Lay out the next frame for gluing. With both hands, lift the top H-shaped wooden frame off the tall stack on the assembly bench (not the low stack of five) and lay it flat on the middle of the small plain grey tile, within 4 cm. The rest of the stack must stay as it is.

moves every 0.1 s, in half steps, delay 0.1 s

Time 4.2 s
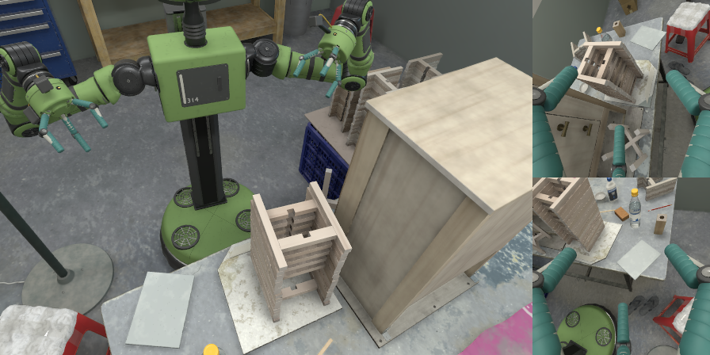C548 R407634393562553442454466418102e338662446 L536622441452549428419506558102e580657508

hold
Re505506493
Re513512482
Re521520471
Re528524464
Re533526458
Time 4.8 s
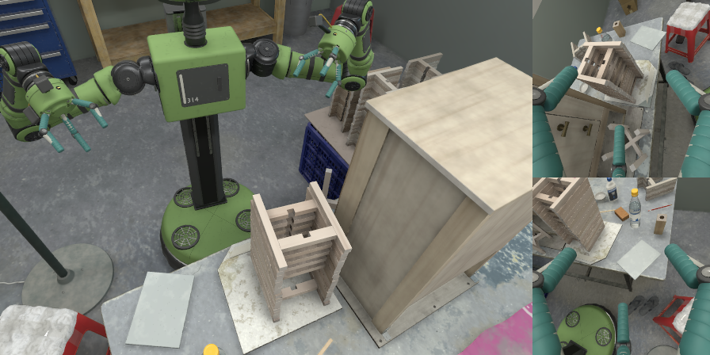C548 R407634393563553442454466418102e340664443 L536622441452549428419506558102e580657508

Re537524457
hold
hold
hold
hold
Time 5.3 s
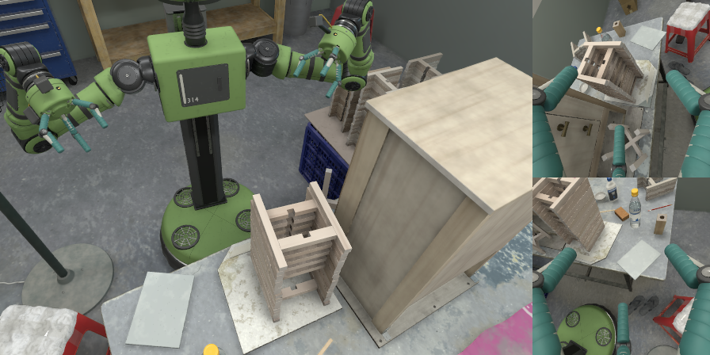C548 R407634393562553442454466418102e346668436 L536622441452549428419506558102e580657508

R515500494502504498460 L499502494500498498460
R534502487505510495460e499484494 L500506486503496496460
R566506478510520489460e500468488 L500514472505492495460
R592510470514528486460e515462466 L502518462505488493460
R609510464517532482479e539456443 L502524450508484489479
R615512463519534481500e571470418 L503530440508482487500
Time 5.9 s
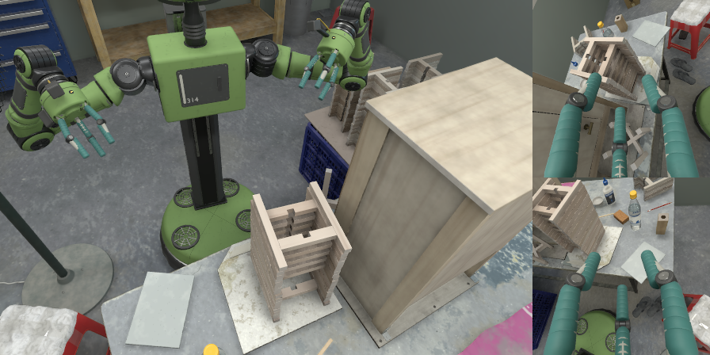C548 R416635389559553439444472422046e346664434 L536624437456552427417507555046e580656506

R621512462519536479500 L502534432510478485500
R625512461519538479500 L501536427511478483500
R630512459519538479500e631478413 L501536427511476483500
R631512462519538481500e620464429 L503538428511476483500
R631516462519538481500e622460444 L503540428511476483500
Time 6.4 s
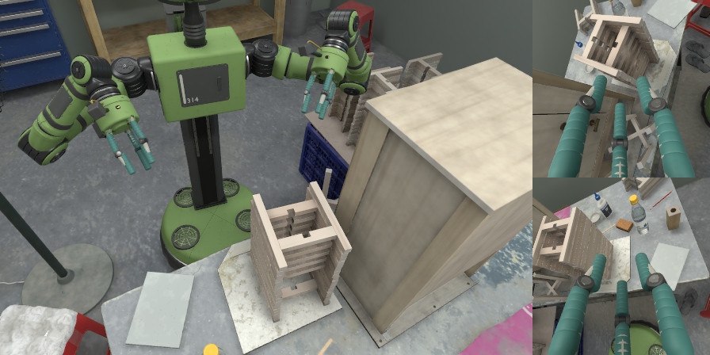C548 R442638381549555432422493437040e367658415 L536631423474562426410513542040e578653495

R629516461519540479500e620456456 L503540428511476483500
R629520461519540479500e619456466 L503540430511476483500
R629520461519540479500 L503542430511476483500
R629522463519538479500 L502542432511476483500
R629526463521538479500e620460496 L502542436511476483500
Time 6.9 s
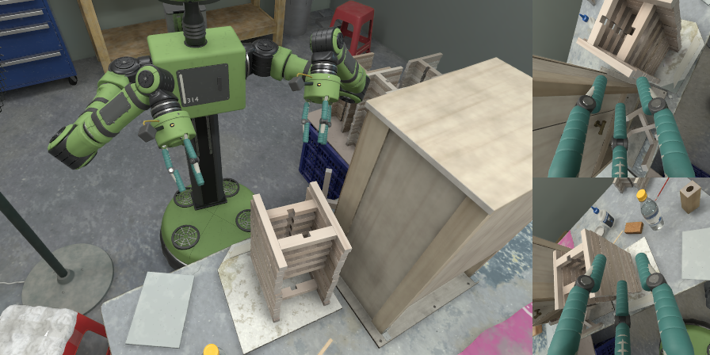C548 R470641372537559428408513463040e393649405 L537640407495570429406521527040e573651481

R627528465521538479500e619458504 L503540442510478485500e478482460
R623530464519538479500 L504536448508482487500e483480469
R614530471517536480500 L504530460506486489500e487482478
R598536479515530484500 L503530470505488491500e485498477
R575530485512522488500 L501522478503490494500
